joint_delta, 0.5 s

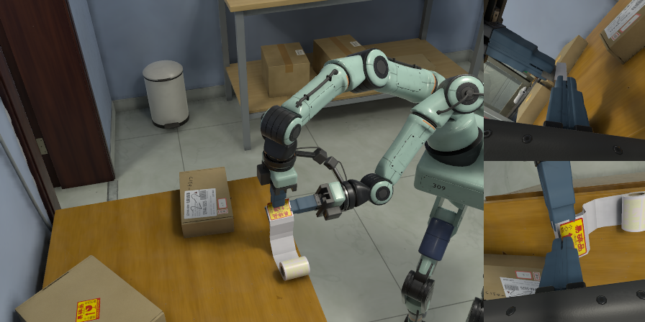R joints 18 39 17 48 -36 88 34, 461 -385 134, -9 -10 -99, 64 76 -13, 0. L joints -76 86 -50 79 -160 48 -42, 438 -367 100, 76 -65 2, -29 -37 -88, 0. Torso joints 276. Camera 1183 48 875, -65 -47 -60, -55 83 -6

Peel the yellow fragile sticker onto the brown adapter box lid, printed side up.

R643429595614630369445499 L531473557496488517620499
